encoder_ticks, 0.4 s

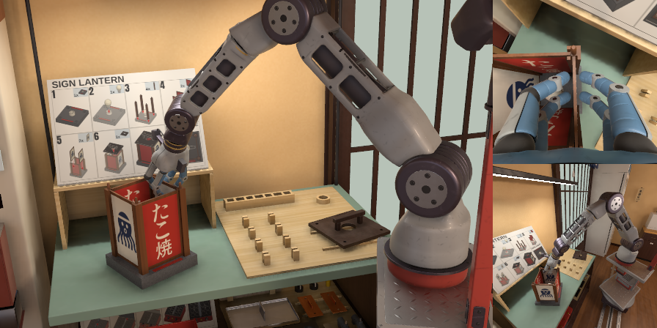R joints 18 39 96 -24 20 130, 900 -248 1002, 37 -27 -89, -59 -80 -1, 13, tips 18 -15 147, 18 15 147, -18 14 147, -18 -15 147. Torso joints 483. Base. Camera 371 1147 1621, 20 -91 -36, -98 -20 -3
2251,2494,3144,1772,2276,3524,13,18,-15,147,18,15,147,-18,14,147,-18,-15,147,483,0,0,2048

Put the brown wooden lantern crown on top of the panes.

2252,2437,3159,1817,2311,3470,30,18,-23,147,18,23,147,-18,23,147,-18,-23,147,483,0,0,2048
